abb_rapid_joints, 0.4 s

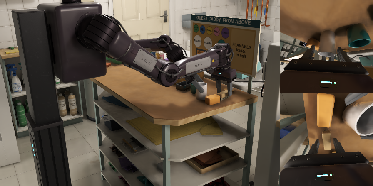R joints 50 -2 -1 48 -30 -88 21, 702 -154 35, 17 3 -99, -19 98 0, 49. L joints 57 13 -62 76 -50 -34 72, 618 -93 59, 45 -46 -77, 71 70 0, 77. Torso joints 750. Base. Camera -286 -1119 528, 45 82 -34, 87 -49 -4
T_ROB_R: MoveAbsJ [50.4,-2.2,-1.5,47.7,-29.5,-87.8,21.2], vmax, fine, tool0;
T_ROB_R: g_MoveTo 48.9;
T_ROB_L: MoveAbsJ [56.5,13.4,-62.1,75.6,-50.3,-34.0,72.1], vmax, fine, tool0;
T_ROB_L: g_MoveTo 76.7;
Set_torso [750.0];
Set_base [0.0,0.0,0.0];

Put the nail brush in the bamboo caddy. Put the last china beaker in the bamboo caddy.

T_ROB_R: MoveAbsJ [50.6,-2.1,-1.7,47.0,-29.3,-87.3,21.1], vmax, fine, tool0;
T_ROB_L: MoveAbsJ [56.4,13.3,-62.2,75.3,-50.0,-33.9,71.8], vmax, fine, tool0;
